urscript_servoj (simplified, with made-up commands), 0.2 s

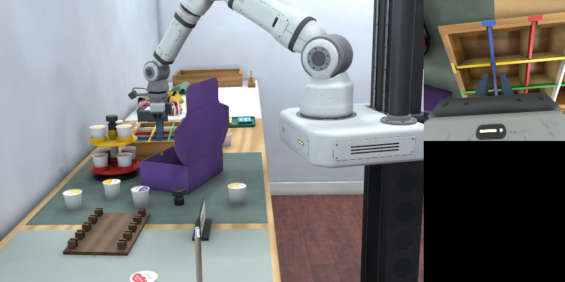R joints 43 54 89 0 37 -33, 497 -413 67, 0 0 -100, -18 -98 0, 24. Torso joints 583. Base. Camera 619 1427 509, -16 -96 -25, -98 17 -3
servoj([0.7575, 0.9338, 1.5528, 0.0011, 0.6492, -0.5807])
rq_move(199)
set_torso([0.583])
set_base([0.000, 0.000, 0.0000])

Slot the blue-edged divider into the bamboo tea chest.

servoj([0.7582, 0.8563, 1.5628, 0.0011, 0.7173, -0.5814])
